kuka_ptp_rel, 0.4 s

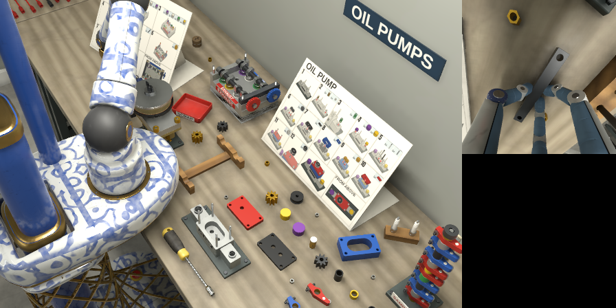R joints -46 57 27 98 -42 36 -81, 252 437 21, 1 -1 -100, -100 1 -1, 17, tips 0 -20 147, 12 9 146, -12 9 146. Torso joints 583. Base. Camera -187 -869 1236, 38 55 -74, 83 -56 1

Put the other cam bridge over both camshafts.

PTP_REL {A1 1.76, A2 -4.03, A3 2.31, A4 1.51, A5 2.00, A6 2.84, A7 -0.97}
GRIP(1.9)
